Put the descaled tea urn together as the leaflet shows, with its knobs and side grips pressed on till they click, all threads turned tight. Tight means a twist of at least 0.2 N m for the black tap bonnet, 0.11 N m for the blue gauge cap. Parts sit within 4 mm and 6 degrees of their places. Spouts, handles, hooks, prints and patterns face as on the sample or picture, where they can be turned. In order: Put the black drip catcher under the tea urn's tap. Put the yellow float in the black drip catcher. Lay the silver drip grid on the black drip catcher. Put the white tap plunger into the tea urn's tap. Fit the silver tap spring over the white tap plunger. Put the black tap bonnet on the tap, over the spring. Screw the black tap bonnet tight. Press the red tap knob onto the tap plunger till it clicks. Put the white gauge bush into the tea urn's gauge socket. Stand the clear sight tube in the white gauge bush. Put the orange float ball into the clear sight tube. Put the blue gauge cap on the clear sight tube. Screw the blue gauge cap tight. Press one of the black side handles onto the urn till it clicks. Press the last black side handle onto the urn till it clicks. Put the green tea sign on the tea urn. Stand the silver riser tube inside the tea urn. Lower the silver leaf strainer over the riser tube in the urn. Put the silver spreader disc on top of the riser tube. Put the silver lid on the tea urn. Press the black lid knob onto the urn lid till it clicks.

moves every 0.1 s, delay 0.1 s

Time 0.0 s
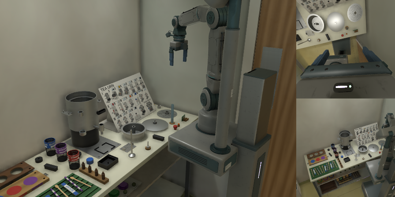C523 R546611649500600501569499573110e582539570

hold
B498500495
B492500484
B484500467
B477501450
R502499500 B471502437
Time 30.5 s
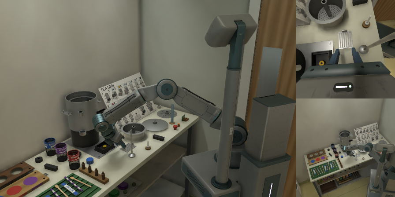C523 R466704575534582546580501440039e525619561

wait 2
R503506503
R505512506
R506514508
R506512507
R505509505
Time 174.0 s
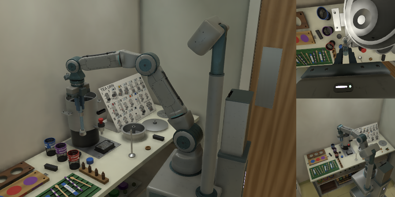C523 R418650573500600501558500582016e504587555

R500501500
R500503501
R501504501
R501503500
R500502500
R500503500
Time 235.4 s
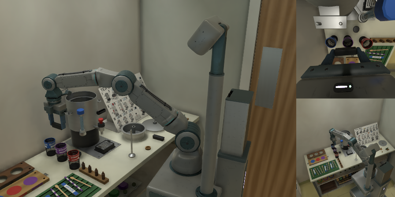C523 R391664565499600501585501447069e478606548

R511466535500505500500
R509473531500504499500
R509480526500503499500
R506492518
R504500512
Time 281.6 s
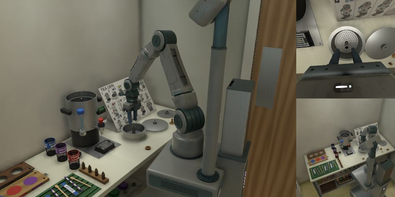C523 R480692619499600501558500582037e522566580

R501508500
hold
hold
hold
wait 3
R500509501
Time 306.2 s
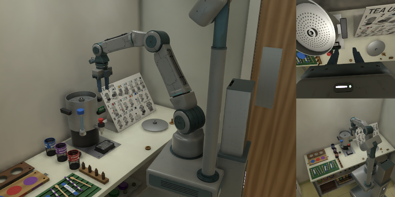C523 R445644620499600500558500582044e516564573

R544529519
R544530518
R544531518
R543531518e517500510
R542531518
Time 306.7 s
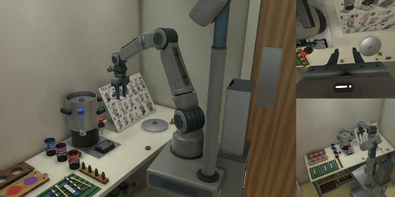C523 R465658629500600500558500582044e523563575

R542532518
R542532517
R542532517501500500500
R542532517
R542533517
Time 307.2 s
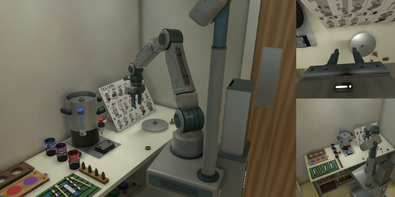C523 R489677641499600501557500582044e531566584

R541533518
R539534516
R536533515
R530529513
R523525510
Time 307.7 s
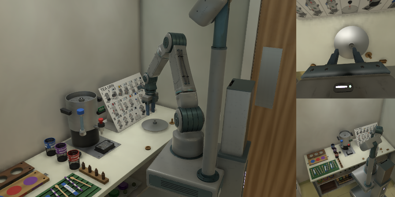C523 R508694650500600501558500582044e537573595

R514519506
R507514503
R502507501
R501503500
hold
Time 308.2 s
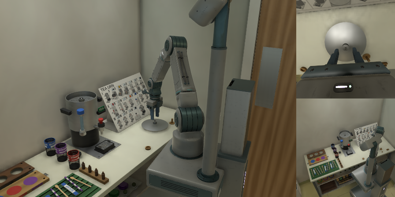C523 R512701652500600501558499582044e538576599

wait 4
R500507500
R500515500
R500519500
R500517500
R500512499
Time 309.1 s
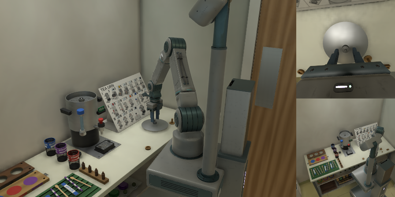C523 R512706652500600501558499582044e537579601

R500507500
R500503500
hold
hold
R500500500500500500460
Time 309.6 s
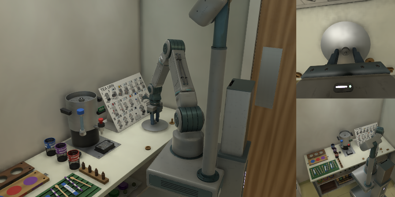C523 R512709652500600501558499582044e536581603

R500500500500500500460
R500500500500500500462
hold
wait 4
R499491499
R497480498
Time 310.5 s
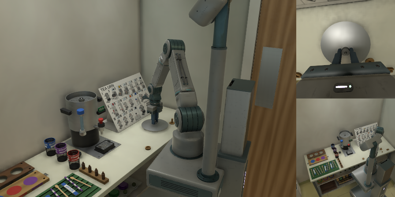C523 R512709652500600501558499582025e536581603

R490469496
R483462493
R476457490
R473454488e497479474
R471453488
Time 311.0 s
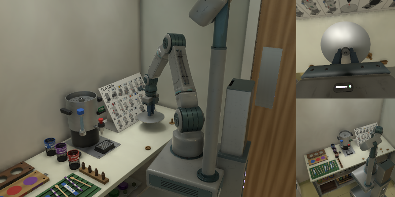C523 R504691648500600501557499582025e535572594

R470454488
R469455488
R469455487
R469456487
R468456487
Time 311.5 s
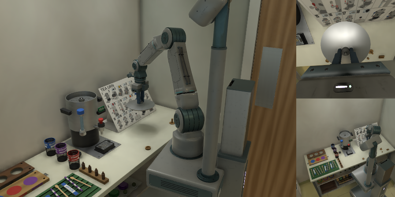C523 R487665640500600501558499582025e533562578

R466457487
R465458486
R464461485
R463463484
R460465484
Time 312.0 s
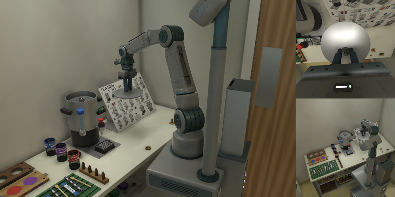C523 R469644631500600501558499582025e529560571

R458468483
R455473481
R453478481
R451484480
R450490479
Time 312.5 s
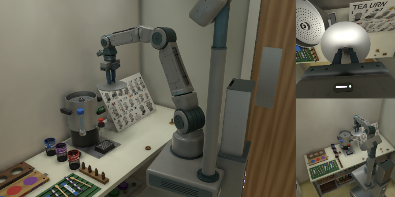C523 R446631620500600501558499582025e518563571

R449497478
R449502478
R451505479e468521507
R454507480
R461510484
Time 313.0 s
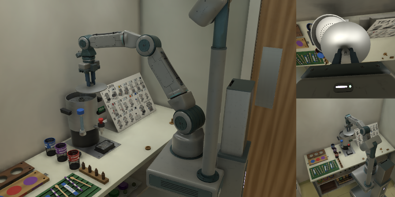C523 R423631609500600501558500582025e505570572

R469512488
R482512492
R492511496
R498506499
hold
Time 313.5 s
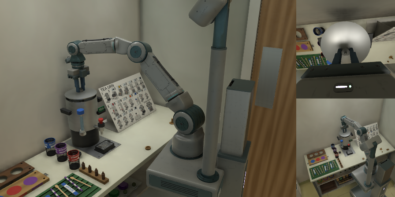C523 R412637604499600501558500582025e494578573

hold
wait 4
R500500499
R500503499500500499500
R500505500
R500505500
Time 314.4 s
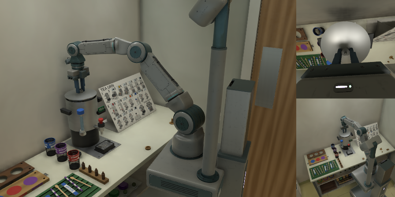C523 R412639604500600501558499582025e494578573

R500504500
R501502500
R500502500
R500501500
R500502500
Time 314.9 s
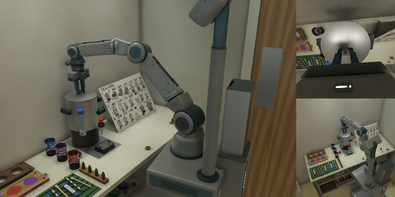C523 R412640604500600501558499582025e494579573

R500502500
R500502500
hold
hold
R501501500500500499510
R501501500500500499508
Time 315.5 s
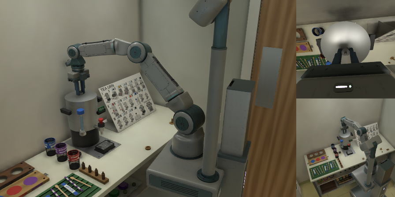C523 R411641604499600500558500582025e494578573

hold
hold
R500500500
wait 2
R500491500
R500482499
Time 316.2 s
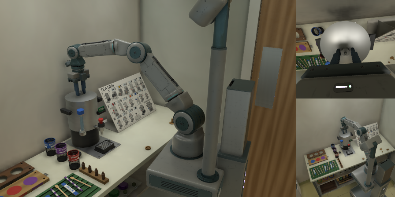C523 R412641604500600501558499582033e494579573

R501480495
R503485489500502501500
R506492479502504502500
R510498468503505502500
R512505458504507503500
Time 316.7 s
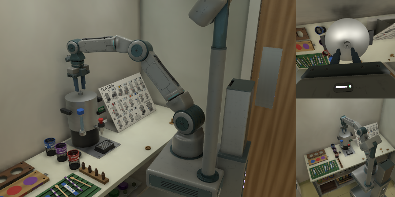C523 R414634598498600502561499580033e499572567

R513512453504509504521
R513519451505509504500
R512524453505509503500
R509531457506509503500
R505537461506510503500
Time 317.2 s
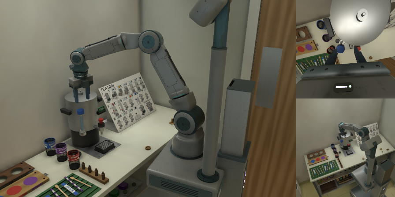C523 R420642576493599510571498570054e508562555

R501543467506510503500
R497548474506509503500
R494551481506509503500
R491552486505508503500e469516494
R487553492505508502500e465522495
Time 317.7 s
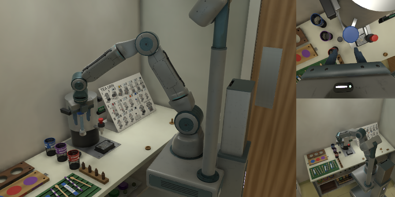C523 R421665560490597522582496557054e502563546

R486553498505508502500e462526494
R485552502505507501500
R485549504504506501500
R487543506503504501500
R491534507503503501500
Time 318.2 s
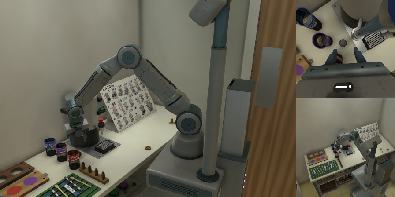C523 R413694559491594532590494544054e480580541

R495524507
R497516505
R499508503
hold
R500500500
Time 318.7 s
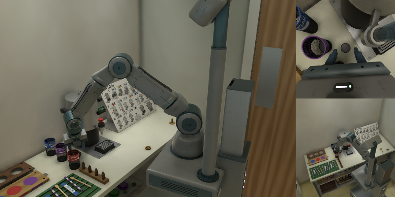C523 R410704561491594534590493542054e476585541

hold
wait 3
R499506502
R499513505
R499517506
R499515506
